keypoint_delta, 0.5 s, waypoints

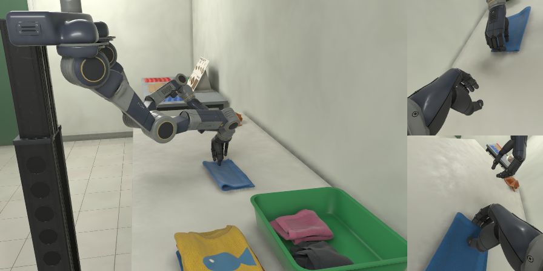R 51 551 1360, 0 100 -1, -22 1 98, 35, tips 15 22 124, 21 72 125, 4 72 125, -13 73 121, -28 74 109. L -25 475 1591, 0 100 0, -91 0 42, 29, tips 15 -25 124, 21 -69 126, 4 -69 125, -13 -70 122, -28 -72 109. Base. Camera 1377, 0 31 95, 100 1 0

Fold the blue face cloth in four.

R499505500500500504503500495t500500500i500500500m500500500r500500500l500500500 L500500500495500502503500499t500501500i500500500m500500500r500499500l500499500 B500500500
